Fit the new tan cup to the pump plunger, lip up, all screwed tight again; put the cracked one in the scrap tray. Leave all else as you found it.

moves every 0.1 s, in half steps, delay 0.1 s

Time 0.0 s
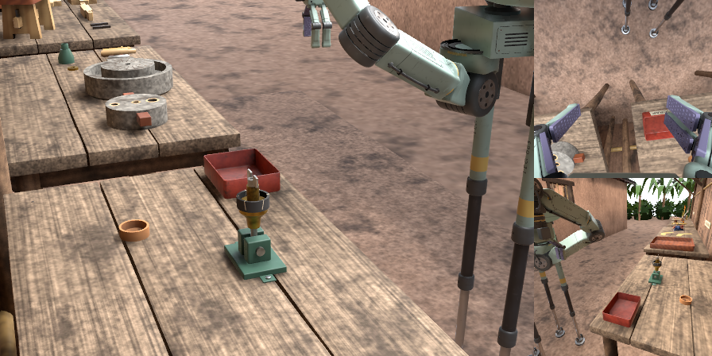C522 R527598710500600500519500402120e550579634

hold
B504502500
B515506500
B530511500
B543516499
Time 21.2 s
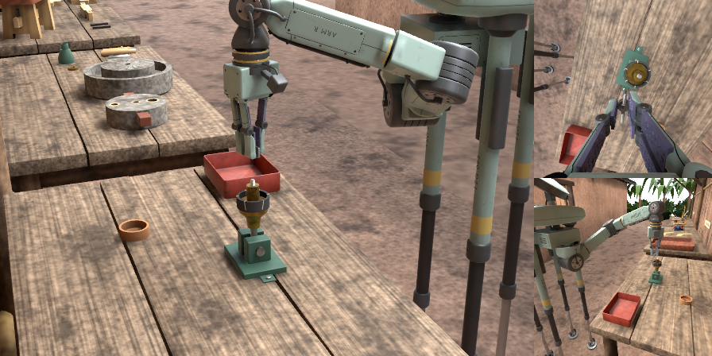C522 R492614575500600499420499440016e577584578

R498566582503530500500
R498592554503530500500
R499606534503530500500
R499612517500528500500
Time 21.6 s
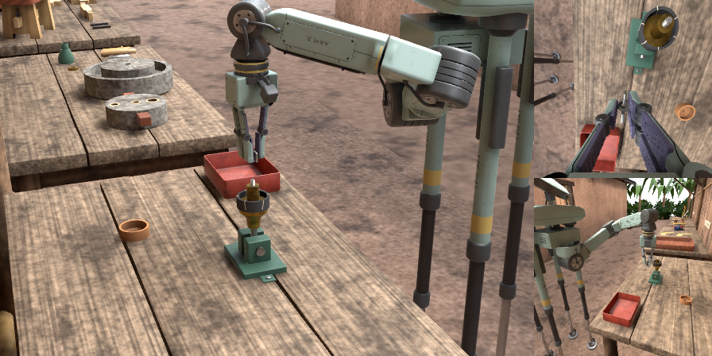C522 R492626592500600499410500457016e578587577

R501612508500528500500
R500606503500530500500
R500598500502528501500
R500574500499518502500e503548490
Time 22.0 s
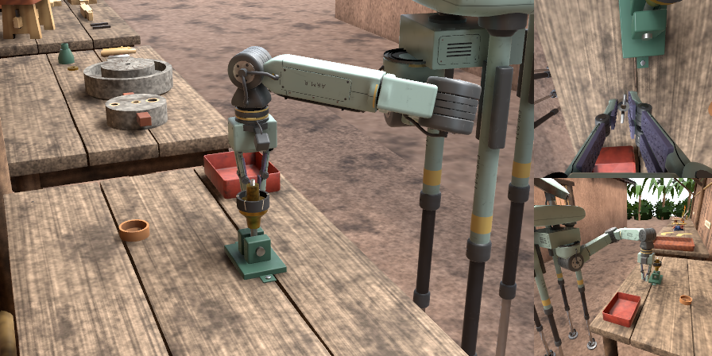C522 R492649595500600500403500477016e578599573

R500552500499508502520
R500526500
hold
R500500500
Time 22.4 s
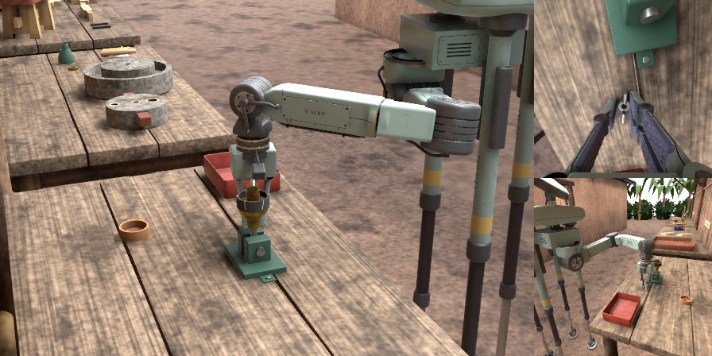C522 R492660595500600499401499485023e579606571

hold
hold
hold
hold
R500474500
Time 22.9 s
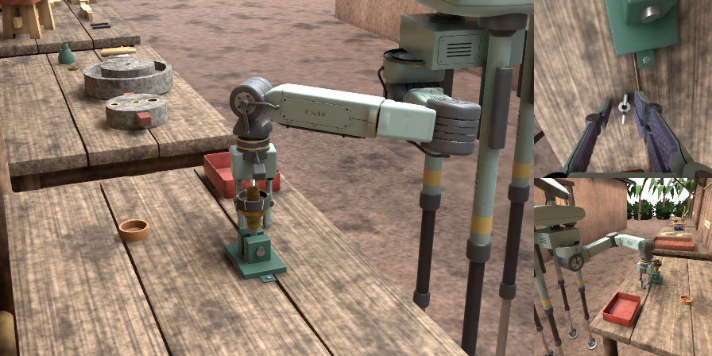C522 R492660595499600499401499485036e579606571

R500444500
R500412500
R500396497501500498503
R500390493
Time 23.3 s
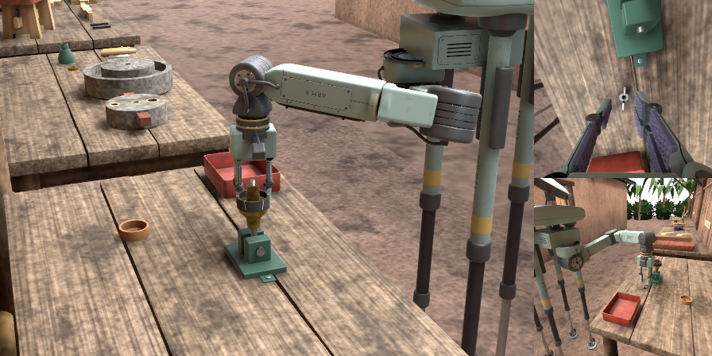C522 R492647595499600499401499485036e579601572

R501386486
R501388473
R501394456
R501422430e494478508
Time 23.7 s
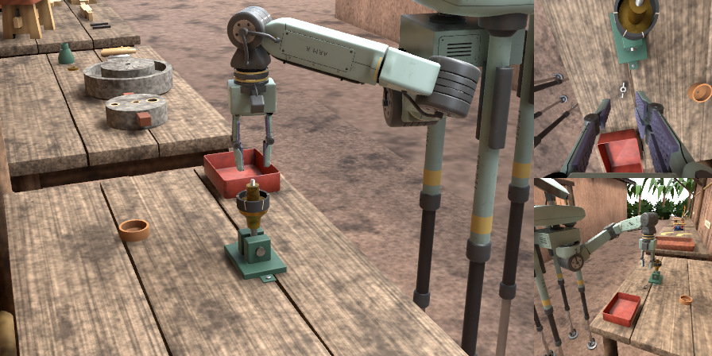C522 R492624591500600500401500485039e577590576

R502448406
R503480391
R503502388
R502534406
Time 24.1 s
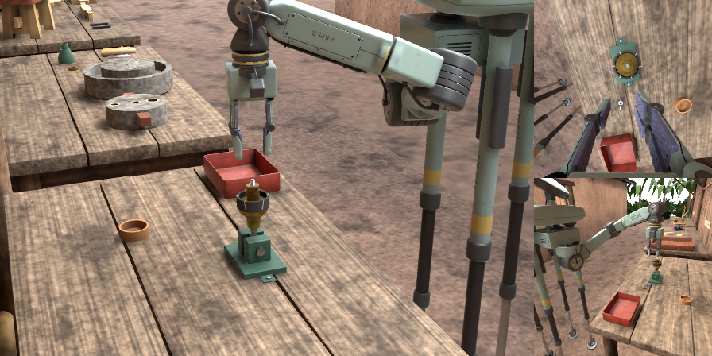C522 R492615572500600501401500485039e576587577

R501558430497500500500e509522492
R501564463e518510496
R501550488e516502499
R500528500
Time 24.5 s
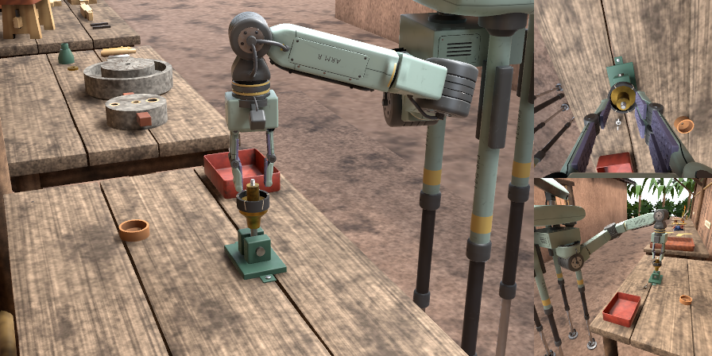C522 R492625560500600500401500485039e577590576

R500512500
hold
R500500500500500500478
R500500500
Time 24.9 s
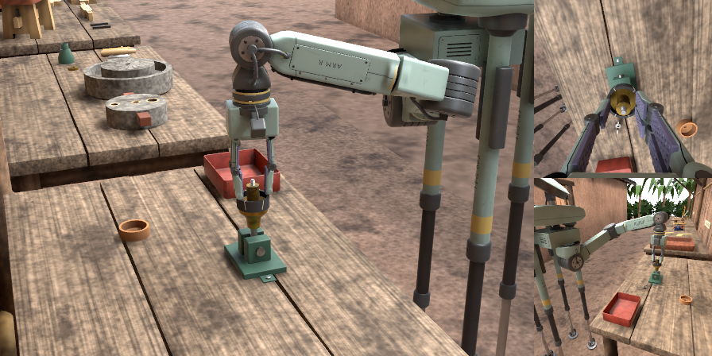C522 R492627560500600500401500485039e578591575

hold
hold
hold
hold
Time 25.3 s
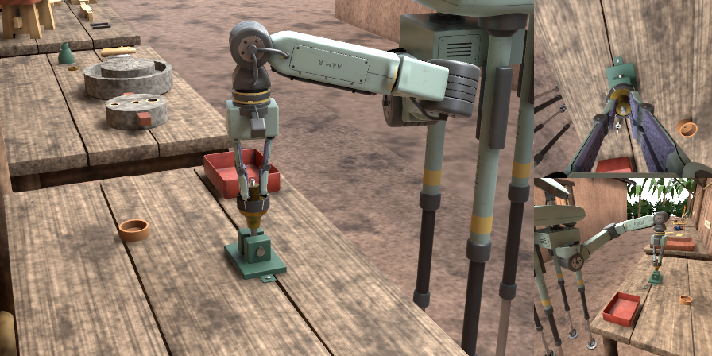C522 R492627560500600500401500485020e578591575

hold
R500500500500500500496
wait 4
R500476500
R500452500
R500434500
R496434505
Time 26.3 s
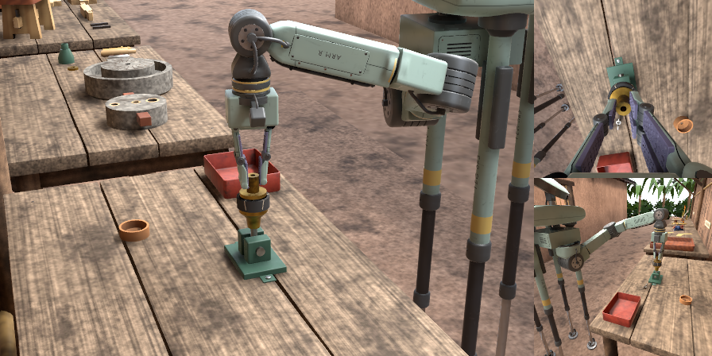C522 R492621560500600500401500485020e577588576

R475438529
R452452556
R433472577
R427494582
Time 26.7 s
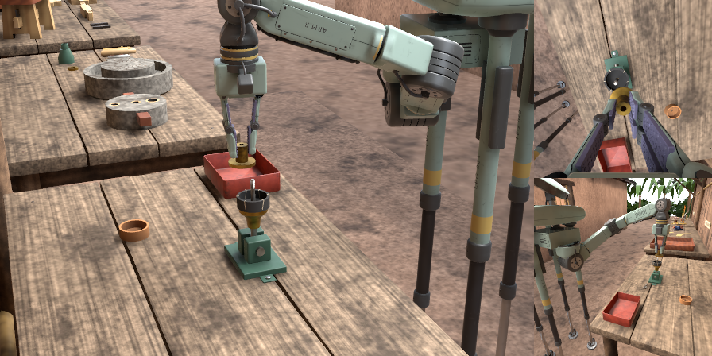C522 R486610567500600500401500485020e571582579

R429526579
R439556569
R455586551
R471604531
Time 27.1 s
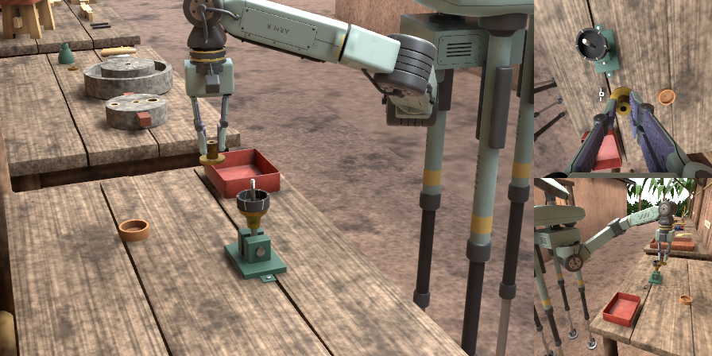C522 R472617583501600499401500485020e559581582

R485614516e501556476
R494616508e504560475
R499610502
R500602500
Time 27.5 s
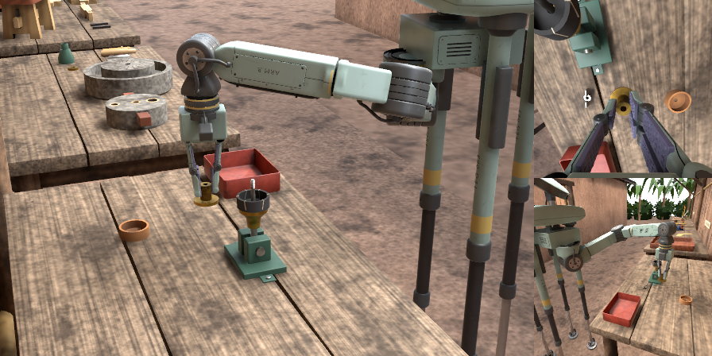C522 R469641586500600500401500485020e558592577

R500580500
R500554500500500500520
R503528500
hold
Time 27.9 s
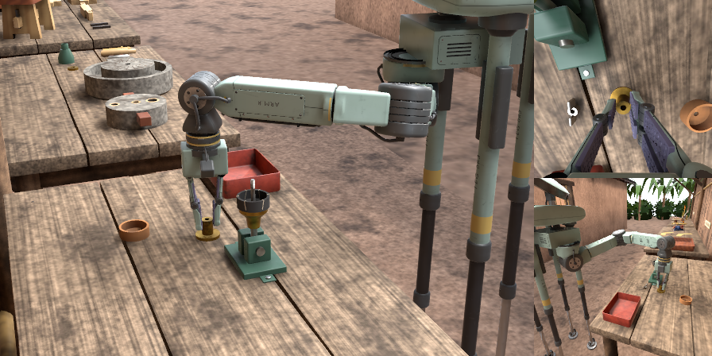C522 R469656586500600500401500485024e559600575

hold
hold
hold
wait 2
R500478500
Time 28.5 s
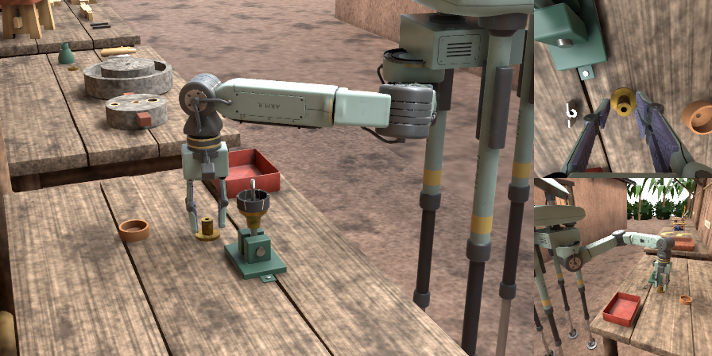C522 R469656586500600500401500485040e559600575

R500452500
R500424500
R501410498500500500534
R502398497
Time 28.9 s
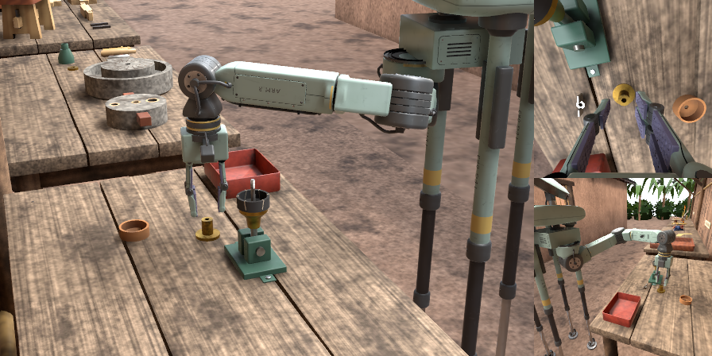C522 R470645586500600500401500485040e559596576

R509398492
R516400482
R526406470
R541426453
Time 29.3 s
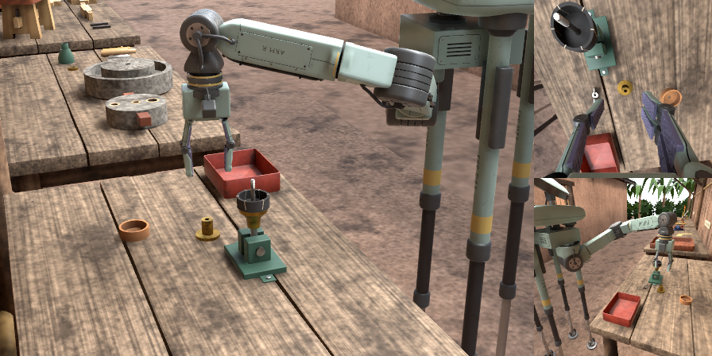C522 R472624583500600500401500485064e559586579

R553446437500500500500
R565476426e550504491
R567496423
R565520426
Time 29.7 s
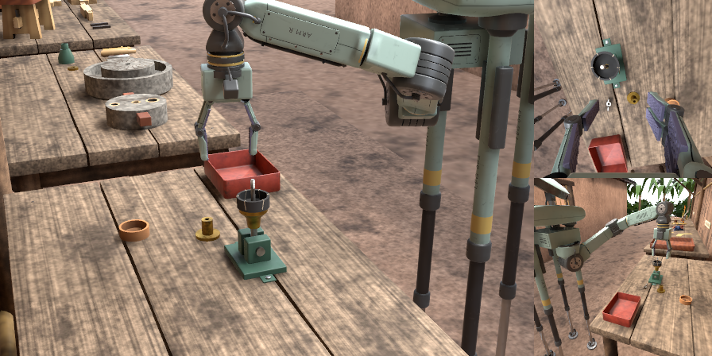C522 R483615570500600500401500485074e567583580

R554538436
R532564462
R513576487
R500568500
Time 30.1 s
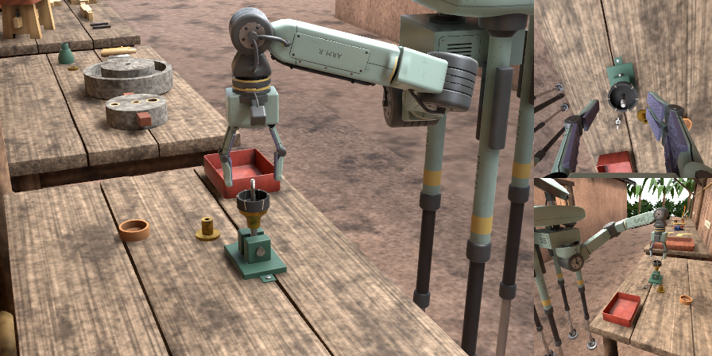C522 R492624560500600500401500485074e577588577

R500548500
R500524500
hold
R499500502
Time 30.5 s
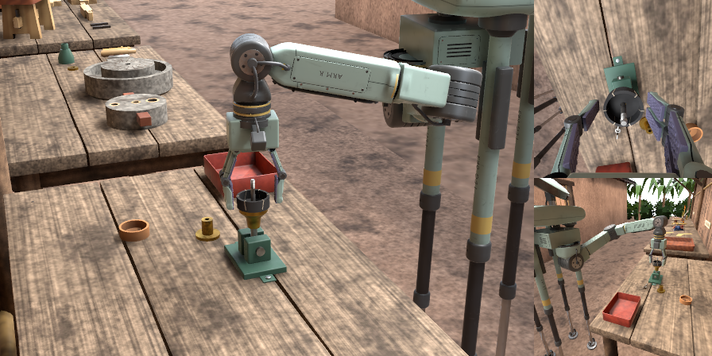C522 R493633560500600500401500485074e579593575

R499498502500500500478
hold
R500500500
hold
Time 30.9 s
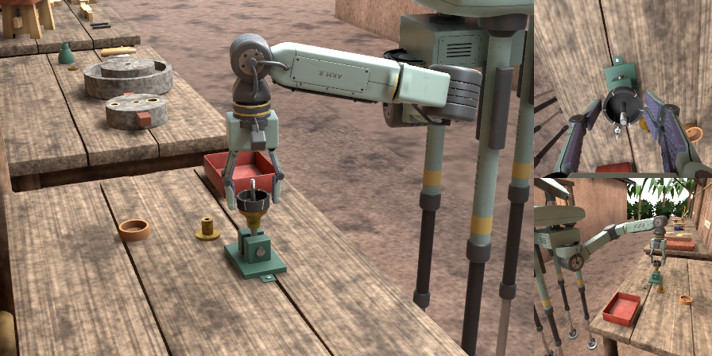C522 R492633560500600500401500485063e579593575

hold
hold
hold
hold
R500478500
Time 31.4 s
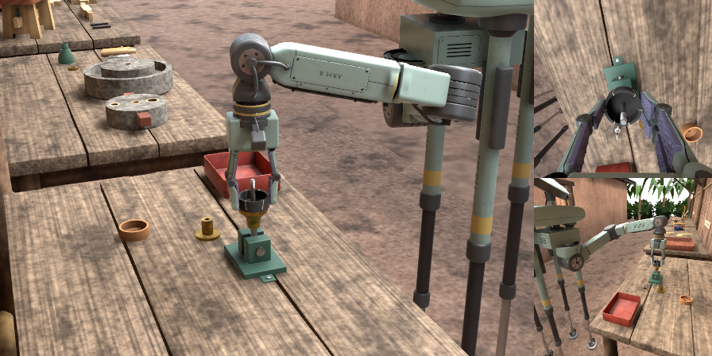C522 R492633560500600500401500485054e579593575

R500456500
R500440500
R499438504
R499438522500502500500
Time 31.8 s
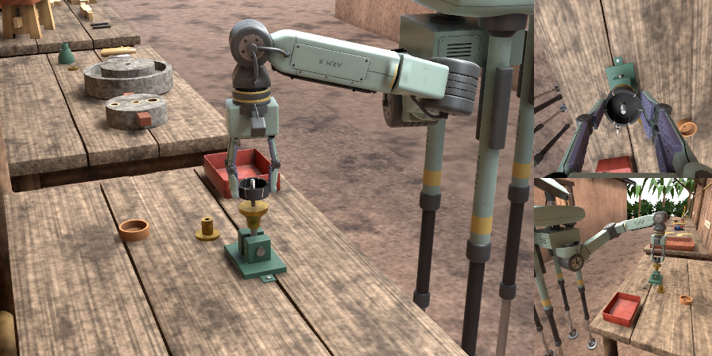C522 R492625560500600500401500485054e578589576

R496442545
R490462578500504500500
R488490597
R487512609500504500500e497496500
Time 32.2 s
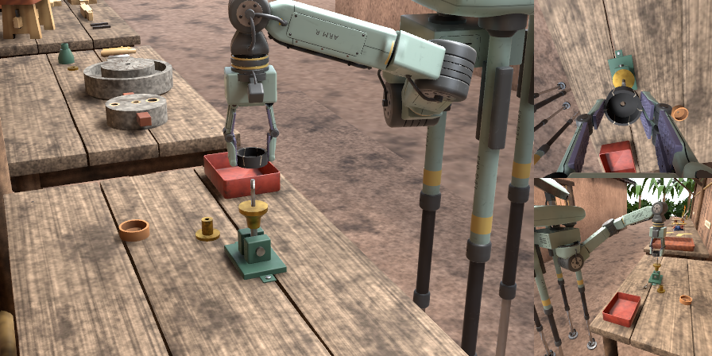C522 R492614568500600500401500487054e576583579

R488520607e493500500
R488528604
R487534606503502500500
R489536603503504500500
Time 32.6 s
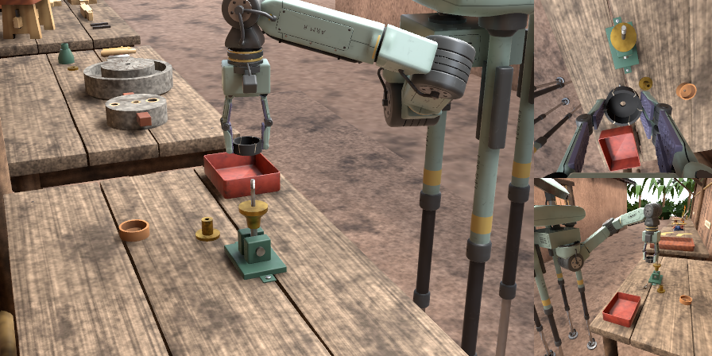C522 R489618591500600499401500489054e575582579

R489536603
R488538604500502500500
R489540600500502500500e452518496
R489542603503504500500e440534492
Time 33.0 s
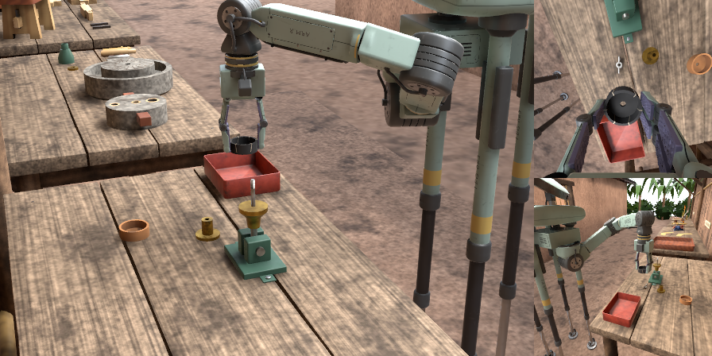C522 R487625612500600499400500491054e570581580

R487540601503504500500e437526500
R487538601e439502514
R489538603500502500500e430514512
R490536595e424530510
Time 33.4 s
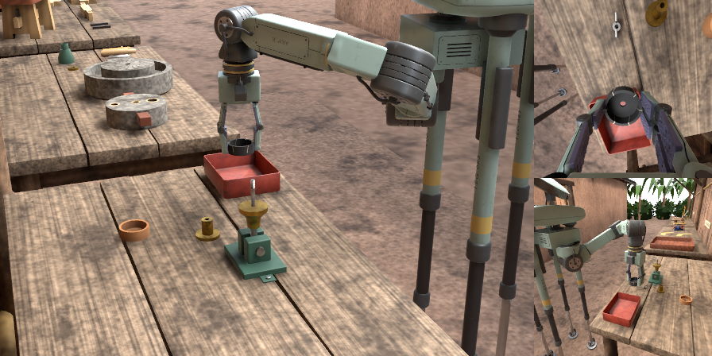C522 R484634633500600499400500493054e557584581

R490536588502504501500e431526515
R493528568502502501500e447510520
R495518546e468500516
R496508525
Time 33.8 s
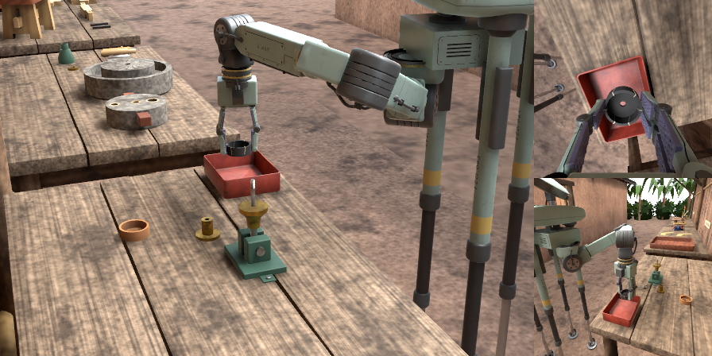C522 R483641651500600499400500495054e543588584

hold
hold
hold
R504522501
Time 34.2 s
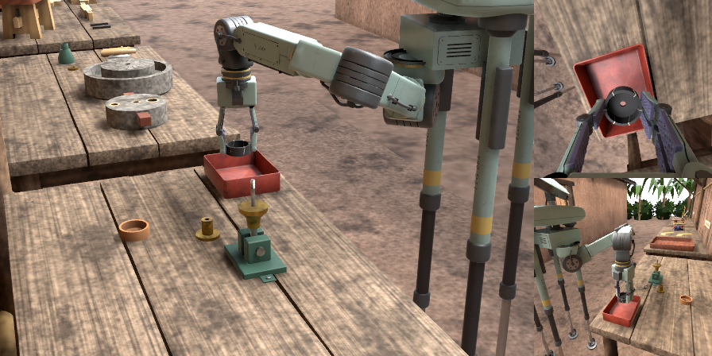C522 R482642654500600499400500494054e541588585

R508544503
R508566503
R503572502
R502562501
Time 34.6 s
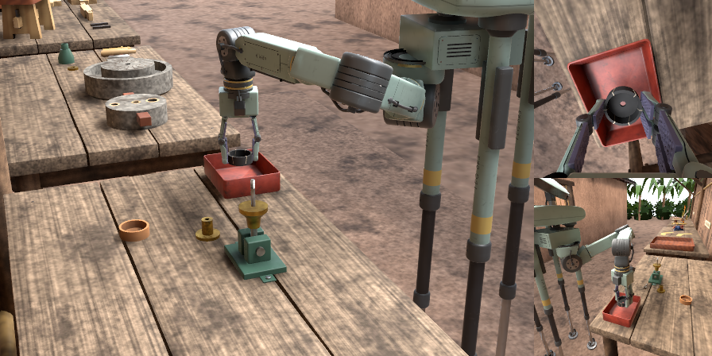C522 R483650654500600499400500494054e541590584

R500542500500500500516
R500524500
hold
R500500500
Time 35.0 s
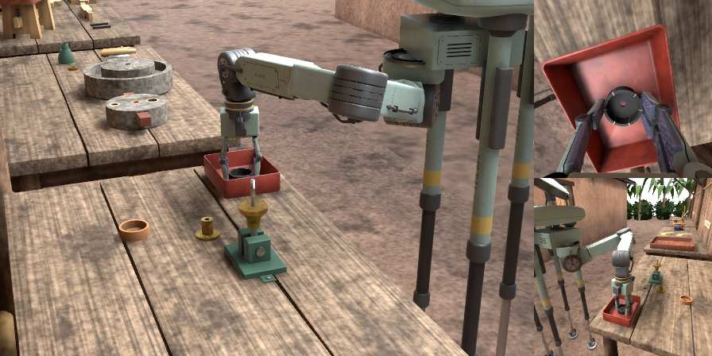C522 R483660654500600500400500494058e539594584

hold
hold
hold
hold
R500474500
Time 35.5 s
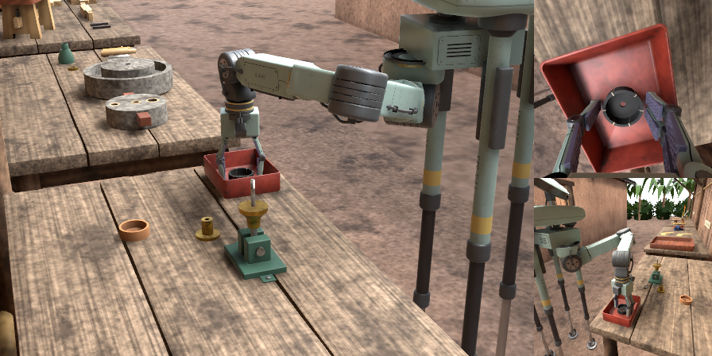C522 R483660654500600500400500494070e539594584

R498448499e505484504
R493422490e509476505
R484416478500500500508e512474504
R464432452
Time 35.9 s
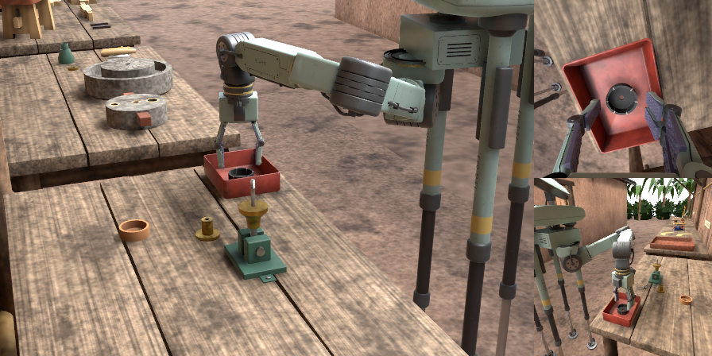C522 R482648653499600500400499494070e541591584

R446460426
R437486411
R434496406
R434502409
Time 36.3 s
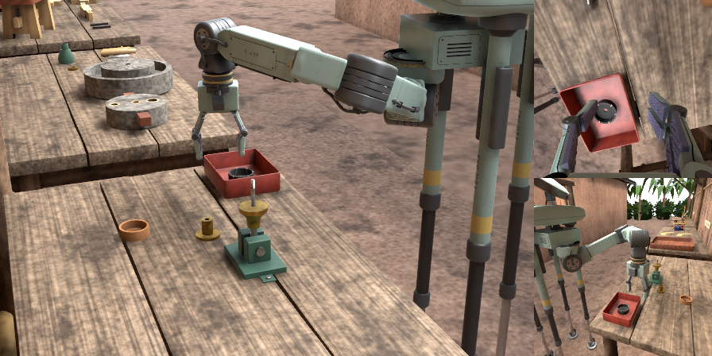C522 R472641638500600500400500494078e543590584

R431502406
R432502408
R434500409
R432502408
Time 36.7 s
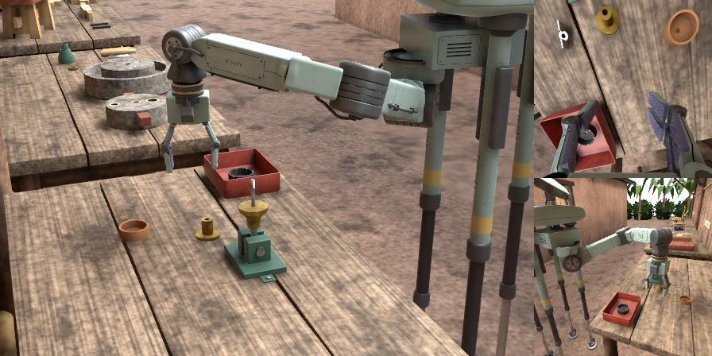C522 R458640619500600500400500494078e540593584

R433502410
R431502409
R434504409
R439514415
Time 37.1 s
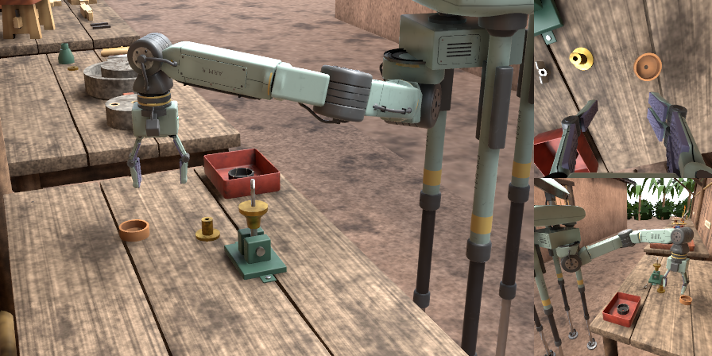C522 R444640600500600501400500494078e533595587

R443526423
R461540449
R481546478
R495532494
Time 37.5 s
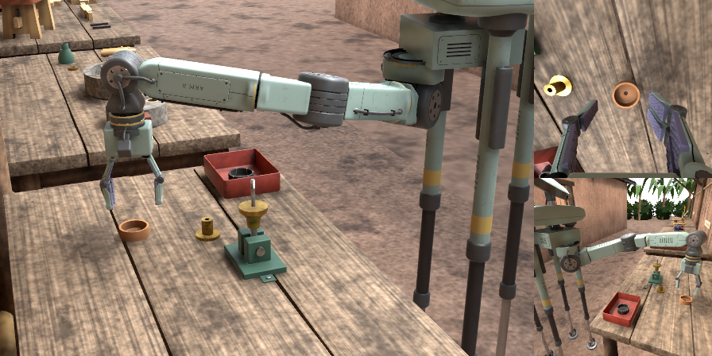C522 R434646587500600501400500494078e523599592

hold
hold
hold
R496526505
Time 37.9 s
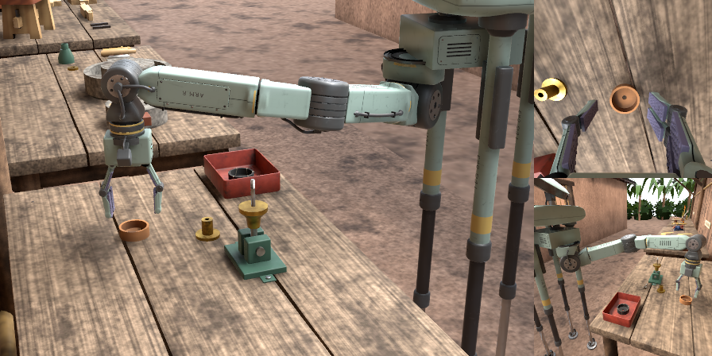C522 R434649587500600500400500494078e524601592

R492550507
R494560508
R496548505
R500528500
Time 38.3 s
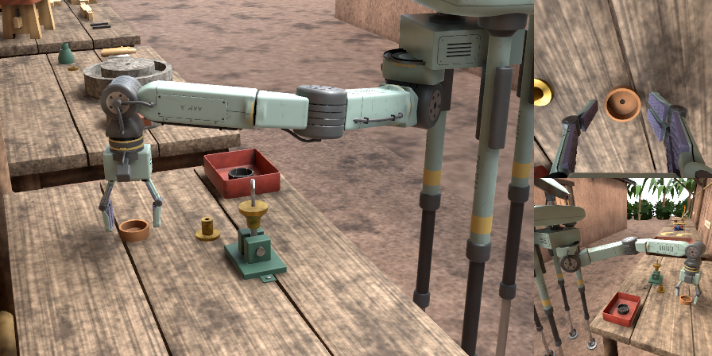C522 R433658588500600500400500494078e523605591

hold
hold
R500498500500500500474
hold
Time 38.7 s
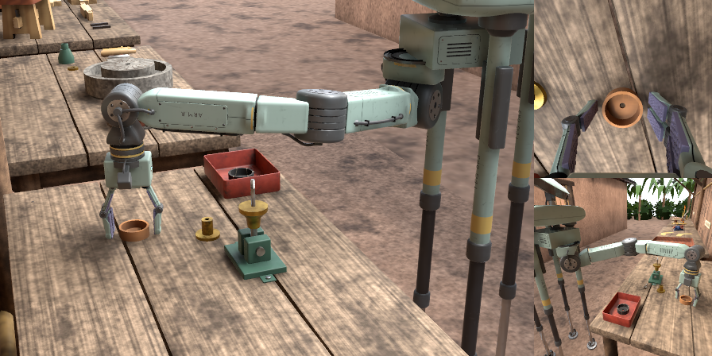C522 R433661588500600500400500494078e523607590

hold
hold
hold
hold
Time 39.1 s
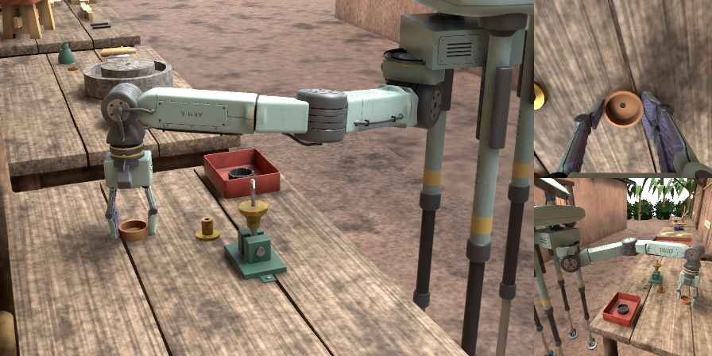C522 R433660588500600500400500494057e523607590

hold
hold
hold
hold
R500476500
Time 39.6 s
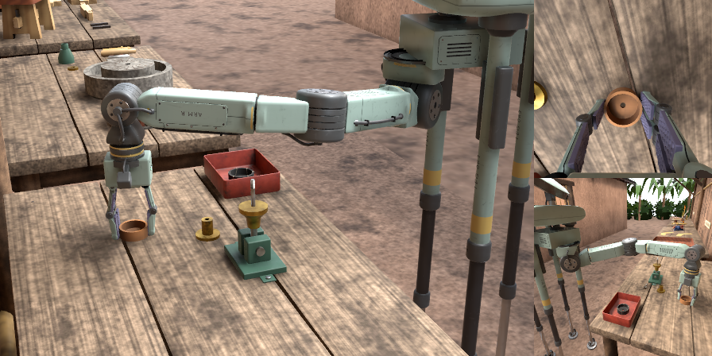C522 R433660588500600500400500494054e523606590

R500446500
R503414500
R511402496500498500500
R527396488500496500500
